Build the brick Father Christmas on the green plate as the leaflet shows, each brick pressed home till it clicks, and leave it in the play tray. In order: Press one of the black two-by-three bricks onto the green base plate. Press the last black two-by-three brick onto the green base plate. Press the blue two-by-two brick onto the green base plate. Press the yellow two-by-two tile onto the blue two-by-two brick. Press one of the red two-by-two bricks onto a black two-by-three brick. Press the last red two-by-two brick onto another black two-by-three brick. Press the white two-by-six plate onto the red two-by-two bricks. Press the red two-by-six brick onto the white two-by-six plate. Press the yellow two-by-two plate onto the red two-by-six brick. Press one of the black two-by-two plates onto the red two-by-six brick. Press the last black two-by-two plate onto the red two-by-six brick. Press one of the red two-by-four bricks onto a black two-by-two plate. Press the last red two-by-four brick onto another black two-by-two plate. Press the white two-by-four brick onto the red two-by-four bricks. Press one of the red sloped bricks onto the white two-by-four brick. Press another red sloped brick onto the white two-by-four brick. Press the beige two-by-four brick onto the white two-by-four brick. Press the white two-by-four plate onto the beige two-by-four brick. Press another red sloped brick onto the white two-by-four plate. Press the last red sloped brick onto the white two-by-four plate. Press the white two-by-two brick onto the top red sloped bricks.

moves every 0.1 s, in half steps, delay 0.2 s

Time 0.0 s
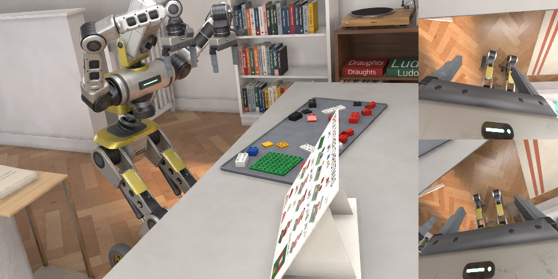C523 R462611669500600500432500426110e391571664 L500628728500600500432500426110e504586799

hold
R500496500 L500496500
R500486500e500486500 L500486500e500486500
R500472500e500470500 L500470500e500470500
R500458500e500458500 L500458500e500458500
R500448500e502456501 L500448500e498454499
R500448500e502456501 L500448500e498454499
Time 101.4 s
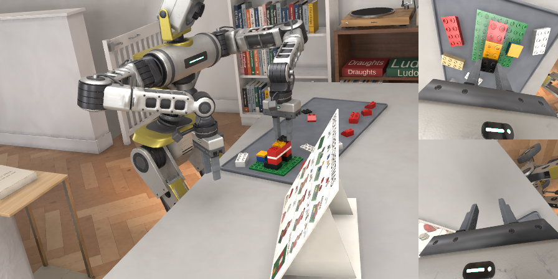C523 R480664568500600500454500589046e411590558 L539661611500600500421500562031e562592678

L500514500
L500518500
L500520500
L500516500
hold
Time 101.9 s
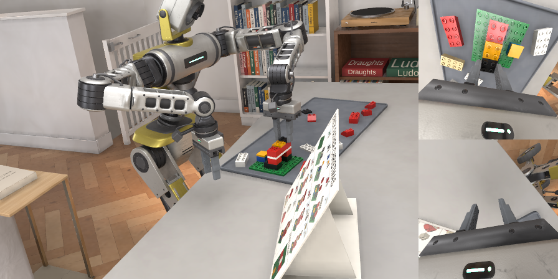C523 R480664568500600500454500589046e411590558 L539662611500600500421500562031e562593677

L500508500
L500502500
L500500500
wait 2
L500500500500500500515
hold
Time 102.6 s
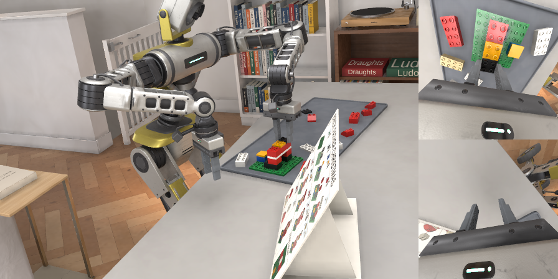C523 R480664567500600500454500589046e411590558 L539662611500600500421500562035e562593678

hold
hold
L500492500
L500480500
L503472507
L506470520500502500500
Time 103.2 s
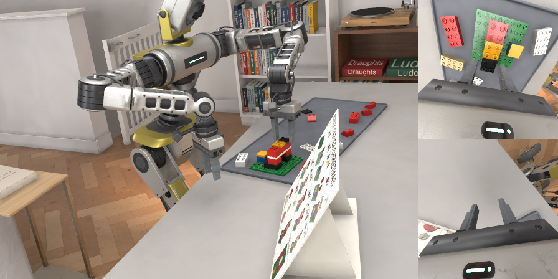C523 R480664567500600500454500589046e411590558 L539661611500600500421500562046e562592678

L516478547500508500500
L531488584500514500500e534480579
L541498614500518500500
L544500627500520500500
L545500630502522501500
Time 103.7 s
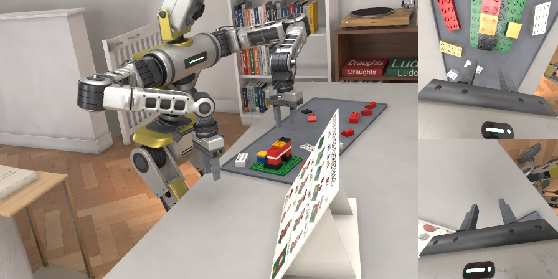C523 R480664567500600500454500589046e411590558 L545656627500600500427500568046e569588694

L546502633502522501500
L546502633503522499500e499506644
L546500633503522499500e483506644
L547500631500522500500e466516648
L547502631500520500500
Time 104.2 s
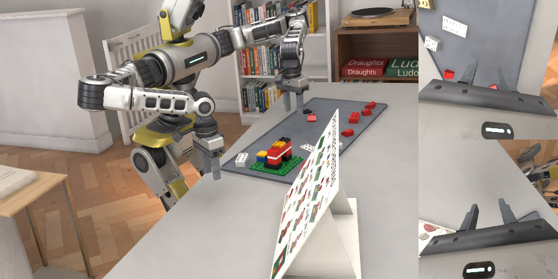C523 R480664567500600500454500589046e411590559 L558656665500600500444500583046e571590732

L547502631503520499500
L547502631503522499500
L547514631502522501500
L547534631502520501500
L541552614503518499500
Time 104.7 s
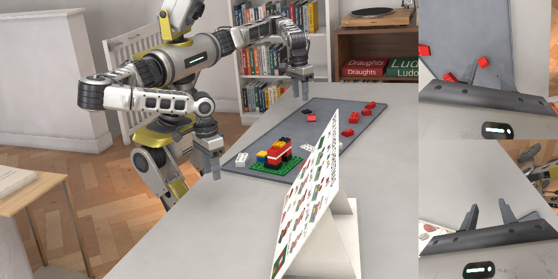C523 R480664568500600500454500589046e411590558 L570658700499600499461500592046e553599767

L531564584501514498500
L518558551501508498500
L508540521
L502520504
L501508498
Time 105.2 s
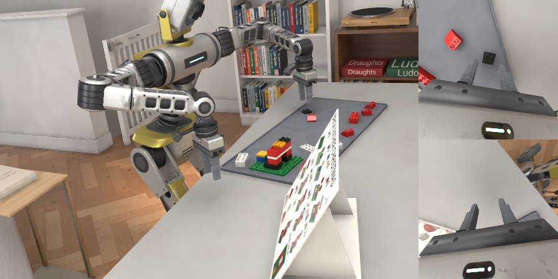C523 R480664568500600500454500589046e411590558 L576671716500600500469500595046e541603778

hold
hold
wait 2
L500512500
L500526500500498500500
L500534500
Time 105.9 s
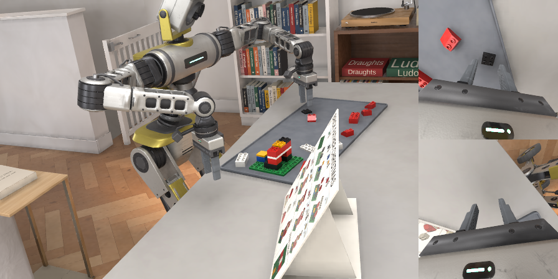C523 R480664567500600500454500589046e411590558 L576672716500600500468500595046e541603777

L500534500
L500526500
L499516502
L500506500
hold
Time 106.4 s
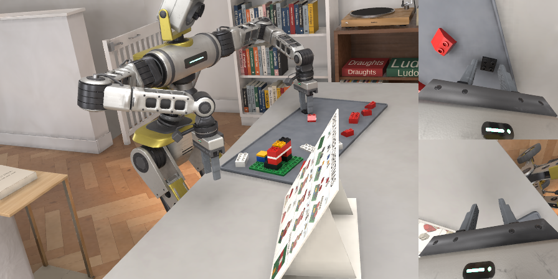C523 R480664567500600500454500589046e411590558 L576680716500600500468500595046e543603776

hold
L500500500500500500460
L500500500500500500460
L500500500500500500462
hold
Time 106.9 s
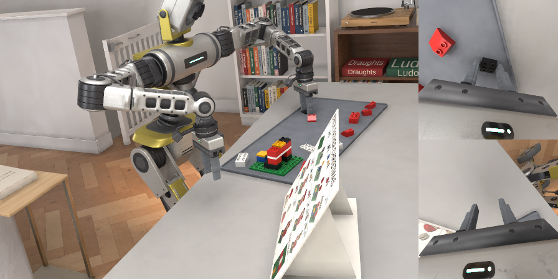C523 R480664567500600500454500589046e411590558 L576680716500600500468500595031e543603776

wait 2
L496490491500498500500
L489476475500496500500
L477452442500492500500
L467430412499488502500
L458418392499486502500
Re502500501 L454418383500484500500e576464417
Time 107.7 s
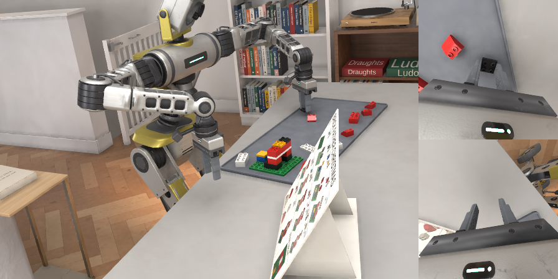C523 R480664568500600500454500589046e411590558 L571670704500600500462500593031e549602772

L452438382500484500500e577454397
L453460380500482500500e570452384
L451484379499482502500e561466373
L453494380499482502500e547470369
L453500380499484502500
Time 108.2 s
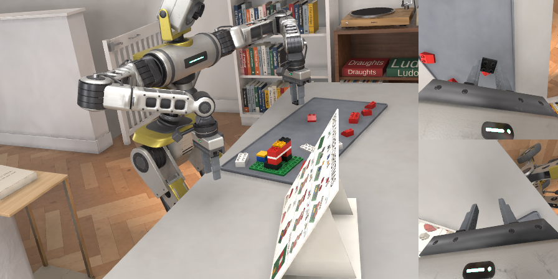C523 R480664568500600500454500589046e412589558 L560656676501600501450500587031e567591744

L451500379497484501500
L451502379498482499500
L451500379500482500500e493490365
L454500379499484502500e481494369
L454500379497484501500e472500380
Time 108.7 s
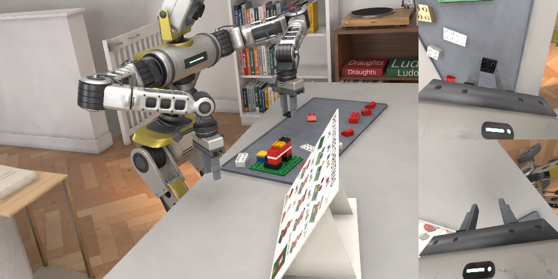C523 R480664568500600500454500589046e411590559 L547656645500600501437499578031e571587707

L453502380498484499500e461506383
L453500380498482499500e450508386
L454500383498484499500e441510392
L459502391498486499500e437514403
L470508419497488501500e449516429
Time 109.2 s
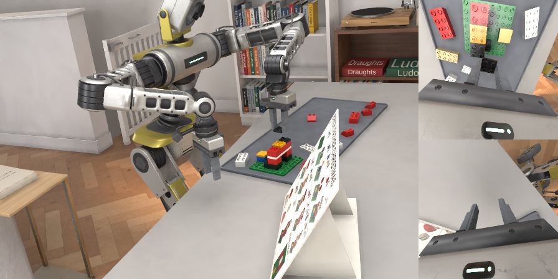C523 R480664567500600500454500589046e411589559 L534656613500600501426499567031e560588675

L482514449497492501500
L496518476
L501518491
L503512499500500500500
hold
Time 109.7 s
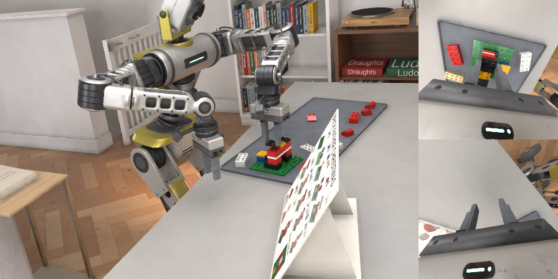C523 R480664567500600500454500589046e411589559 L528659597500600500421500561031e552592665

hold
hold
L500500500
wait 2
L501502503
L504504505
hold
L502504501
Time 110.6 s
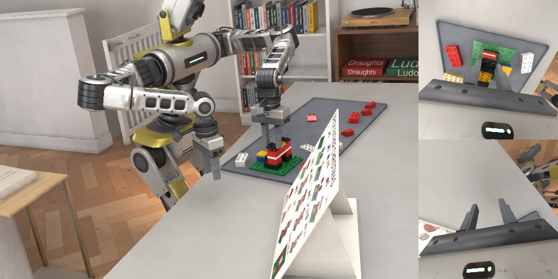C523 R480664567500600500454500589046e411589559 L529661598500600500421500562031e552593665

L500504500
L500506500
L500510500
L500514500
L500518500
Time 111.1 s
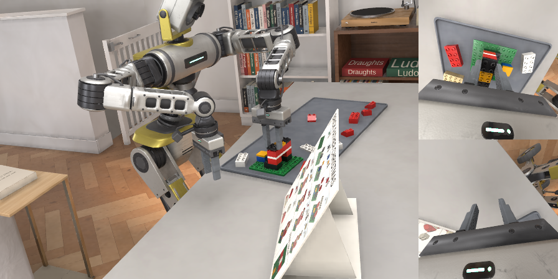C523 R480664568500600500454500589046e411589559 L529662598500600500421500561031e552593665

L500520500
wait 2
L500510500
L500502500
hold
L500500500
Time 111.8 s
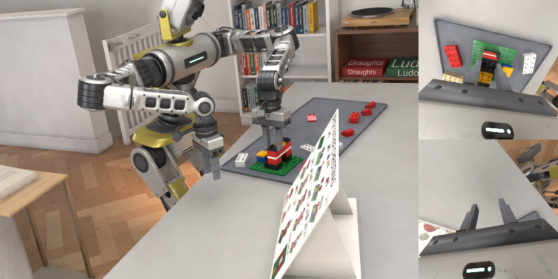C523 R480664568500600500454500589046e411589559 L529662598500600500421500561031e552594665

hold
hold
L500500500500500500515
hold
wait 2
L500494500
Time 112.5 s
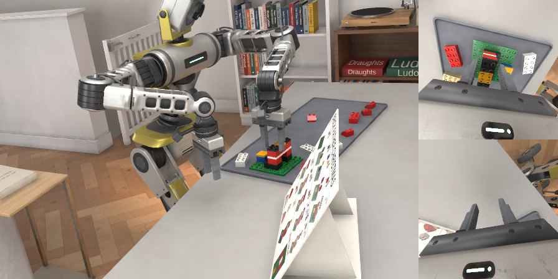C523 R480664567500600500454500589046e411589559 L529662598500600500421500561046e552594665

L500482500
R502492501 L504472505
R503480502500498500500 L512470512
R522464506500494500500 L532476529500496500500e524478531
R552452515500486500500 L556488555500494500500e543484556
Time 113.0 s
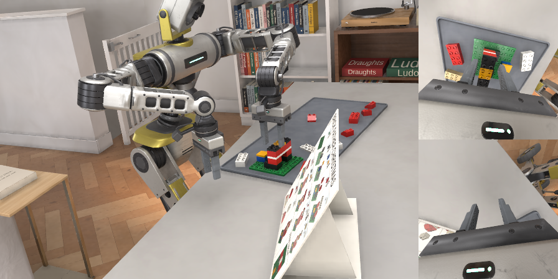C523 R481662568500600500454500589046e411589559 L530657599500600500421500561046e553591667

R588456525500476500500 L580496577500494500500e556490581
R615476534500466500500 L592502588502492501500e557494595
R629492538500462500500 L595502590502492501500e549494600
R635500540500462500500 L595500590500492500500e541498602
R635502540500462500500 L597500591500492500500e532500601
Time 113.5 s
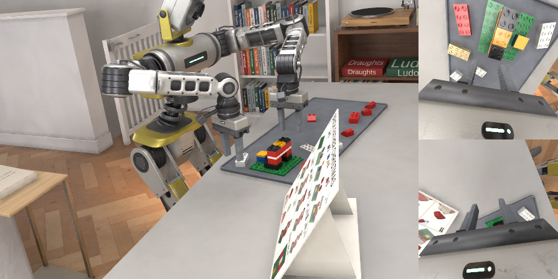C523 R504654574500600500434500575046e436582559 L550656618500600500417500556046e566588688

R635506540500460500500 L596500593500492500500e524504599
R634522537499460497500 L594500592502492501500e516506596
R633544536499462497500 L594500592503492499500e509506590
R614562532499468497500 L595500590501492498500e503506584
R584568523498476499500 L597500591500492500500e498504576
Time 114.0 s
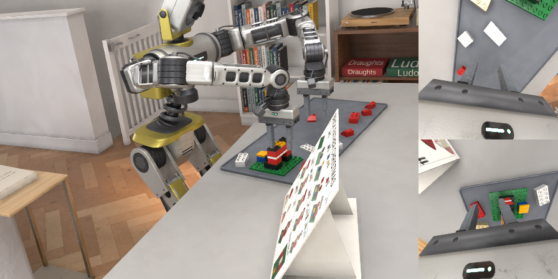C523 R540658585499600500412499548046e471587571 L575656643500600500413500550046e572589714

R551560512498486499500 L595502590500492500500
R522542502 L595504590501492498500
R505524496499498497500 L593516589501492498500
L592536588500492500500
R498504499500500500500 L578554575500494500500
